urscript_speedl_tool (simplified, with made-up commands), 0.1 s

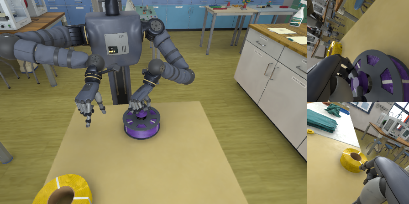R -220 469 507, 14 94 -31, -28 -26 -92, 70, tips 15 -12 123, 16 102 125, 6 43 74, -10 40 66, -21 39 59. L -52 540 613, 16 94 -31, 88 0 47, 12, tips 18 -27 106, 18 -64 108, 6 -45 65, -10 -42 57, -21 -42 52. Base. Camera 621, 0 61 79, 100 -1 0

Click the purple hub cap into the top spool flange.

right: speedl(in_tool([0.000, 0.000, 0.000, 0.00, 0.00, 0.00]), a=5)
right: rq_move(70)
right: set_thumb([0.000, 0.000, 0.000])
right: set_index([0.000, 0.000, 0.000])
right: set_middle([0.000, 0.000, 0.000])
right: set_ring([0.000, 0.000, 0.000])
right: set_little([0.000, 0.000, 0.000])
left: speedl(in_tool([0.010, -0.004, 0.042, 0.00, 0.00, 0.00]), a=5)
left: rq_move(232)
left: set_thumb([0.000, 0.000, 0.000])
left: set_index([0.000, 0.000, 0.000])
left: set_middle([0.000, 0.000, 0.000])
left: set_ring([0.000, 0.000, 0.000])
left: set_little([0.000, 0.000, 0.000])
set_base([0.000, 0.000, 0.00])
